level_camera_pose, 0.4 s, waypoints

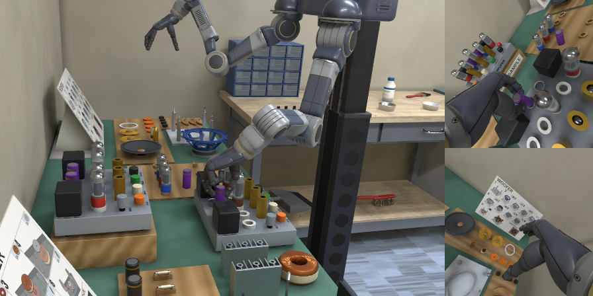R -232 220 1856, 0 100 0, -97 0 -25, 96, tips 15 -12 123, 21 106 124, 4 106 125, -13 107 122, -28 104 102. L 24 486 1064, -1 100 0, 96 1 -27, 19, tips 15 -31 124, 24 -64 125, 6 -65 125, -10 -43 56, -22 -42 51. Base. Camera 595, 2 33 95, 100 -6 0
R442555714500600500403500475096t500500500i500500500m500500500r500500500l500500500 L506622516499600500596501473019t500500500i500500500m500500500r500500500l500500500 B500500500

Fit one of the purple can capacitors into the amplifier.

L506625516497600500596503473004t501479493i498509497m500511495r500501500
